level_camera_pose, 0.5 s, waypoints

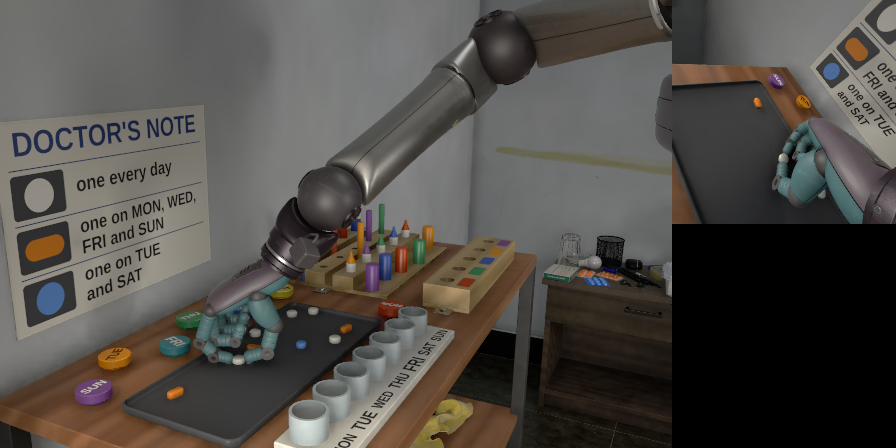R -121 362 735, 0 100 0, -100 0 -3, 4, tips 17 32 106, 18 59 107, 7 44 73, -10 40 66, -21 39 59. Base. Camera 362, 0 24 97, 100 0 0
R470590434500600500400500497004t500500500i500500500m500500500r500500500l500500500 B500500500

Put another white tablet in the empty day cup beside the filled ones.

R474586431500600500400500497000t501504499i501497499m500500495r500500495l500500496
